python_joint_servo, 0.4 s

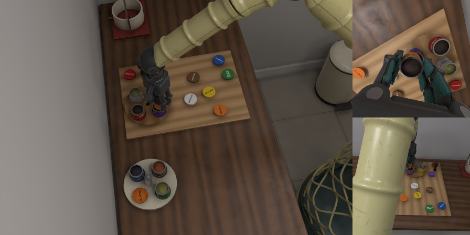R joints 141 20 -15 88 -7 -50 -50, 768 -540 127, -1 0 -100, 51 -86 0, 46. Torso joints 599. Base. Camera 974 215 1341, -16 -47 -87, -91 41 -5
arm.servo_j([2.460, 0.340, -0.261, 1.534, -0.123, -0.872, -0.870])
arm.gripper.move(0.046)
torso.move(0.599)
base.move(0.000, 0.000, 0.000)

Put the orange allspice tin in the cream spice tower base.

arm.servo_j([2.395, 0.232, -0.189, 1.438, -0.048, -0.935, -0.801])
arm.gripper.move(0.032)
